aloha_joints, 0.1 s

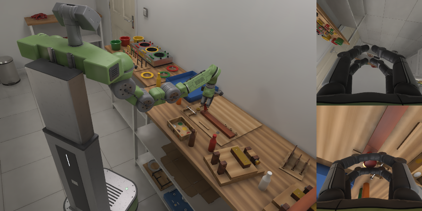R joints 34 41 36 31 54 -138 -159, 567 -515 83, 1 0 -100, -100 3 -1, 0, tips 17 -4 130, 18 5 130, -18 7 128, -18 -4 127. L joints 65 -24 87 85 77 -137 -26, 354 553 262, 61 35 -71, -74 57 -36, 4, tips 18 12 143, 18 -8 146, -18 -9 144, -18 10 144. Torso joints 660. Base. Camera -672 -759 961, 72 35 -59, 46 -89 4
[1.132, -0.413, 1.522, 1.483, 1.344, -2.396, -0.461, 0.03, 0.018, 0.012, 0.143, 0.018, -0.008, 0.146, -0.018, -0.009, 0.144, -0.018, 0.010, 0.144, 0.587, 0.721, 0.626, 0.548, 0.936, -2.416, -2.772, 0.00, 0.017, -0.004, 0.130, 0.018, 0.005, 0.130, -0.018, 0.007, 0.128, -0.018, -0.004, 0.127, 0.660, 0.000, 0.000, 0.000]

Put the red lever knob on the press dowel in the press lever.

[1.122, -0.413, 1.527, 1.483, 1.338, -2.399, -0.454, 0.00, 0.018, -0.020, 0.122, 0.018, 0.033, 0.108, -0.018, 0.031, 0.109, -0.018, -0.031, 0.109, 0.591, 0.719, 0.581, 0.562, 0.899, -2.377, -2.803, 0.00, 0.018, 0.020, 0.106, 0.018, -0.030, 0.093, -0.018, -0.030, 0.095, -0.018, 0.030, 0.095, 0.659, 0.000, 0.000, 0.000]
